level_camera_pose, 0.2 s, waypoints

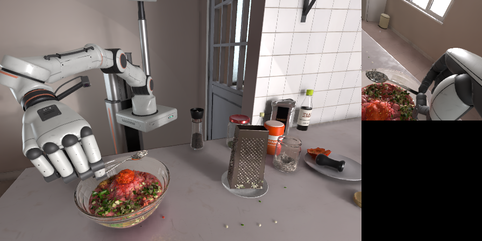R -186 257 339, 30 95 -4, 60 -22 -77, 0, tips 24 54 155, 26 76 157, 9 62 98, -14 58 87, -30 57 79. Camera 408, -1 35 93, 100 3 0
R453564335530595496560478423000t500500500i500500500m500500500r500500500l500500500

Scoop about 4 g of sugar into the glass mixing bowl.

R447564331526596490561476425000t501504498i501496497l501500500
